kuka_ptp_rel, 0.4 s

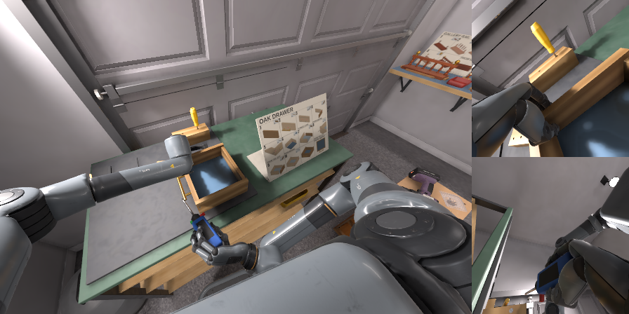R joints 36 54 -108 113 -110 -65 80, 295 19 110, 92 39 -6, -31 81 50, 35, tips 3 21 121, 25 68 124, 6 77 124, -14 68 121. L joints 67 36 -86 89 34 -65 92, 648 28 71, 1 0 -100, -99 -12 -1, 14, tips 16 -30 122, 25 -60 125, 6 -60 125, -14 -60 122. Torso joints 721. Base. Camera 125 -26 633, 62 -22 -75, -33 -94 0

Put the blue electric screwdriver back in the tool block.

R: PTP_REL {A1 10.56, A2 13.57, A3 4.95, A4 10.75, A5 16.71, A6 11.29, A7 3.17}
R: GRIP(19.4)
R: SET_thumb({thumb_x -2.3, thumb_y 0.0, thumb_z 0.0})
R: SET_ring({ring_x 0.5, ring_y -1.2, ring_z -1.0})
L: PTP_REL {A1 1.32, A2 1.61, A3 1.29, A4 2.33, A5 1.83, A6 -1.32, A7 -1.48}
L: GRIP(38.2)
L: SET_thumb({thumb_x 0.9, thumb_y 11.0, thumb_z 0.7})
L: SET_index({index_x 1.5, index_y -12.9, index_z -0.6})
L: SET_middle({middle_x 0.0, middle_y -13.1, middle_z -0.9})
L: SET_ring({ring_x -1.5, ring_y -11.7, ring_z -1.1})
